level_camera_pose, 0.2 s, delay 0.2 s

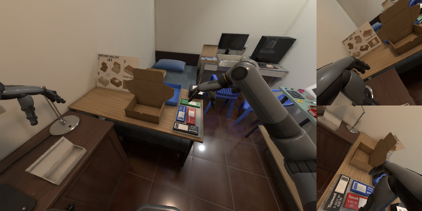R 226 359 423, 0 100 0, -85 0 53, 96, tips 17 -13 122, 29 106 124, 6 107 125, -18 107 121. L -432 290 296, 0 100 1, -10 1 -100, 96, tips 17 13 122, 29 -106 124, 6 -107 125, -18 -107 121. Base. Head 5 42. Camera 555, 0 67 74, 100 0 0
R557590356500600500415500553096t500500500i500500500m500500500r500500500 L392572324500600501490501400096t500500500i500500500m500500500r500500500 B500500500 E500500

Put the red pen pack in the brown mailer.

R557607366500600500408500539070t500517502i498482501m500483500r501483500 L409580339504599514477515404071t500483502i499515501m500517500r501517500
